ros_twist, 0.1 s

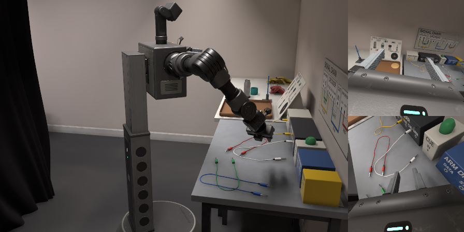R 371 -564 977, 60 47 -65, 62 -79 0, 34. L 421 354 1272, 81 -59 -7, -59 -81 -7, 110. Base. Camera -487 -1811 1551, 30 91 -30, 95 -32 -2

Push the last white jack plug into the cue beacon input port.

right_twist: {linear: {x: 0.022, y: 0.025, z: -0.021}, angular: {x: 0.00, y: 0.00, z: -0.26}}
right_gripper: {position: 0.034}
left_twist: {linear: {x: 0.000, y: 0.000, z: 0.000}, angular: {x: 0.00, y: 0.00, z: 0.00}}
left_gripper: {position: 0.110}
cmd_vel: {linear: {x: 0.000, y: 0.000}, angular: {z: 0.00}}
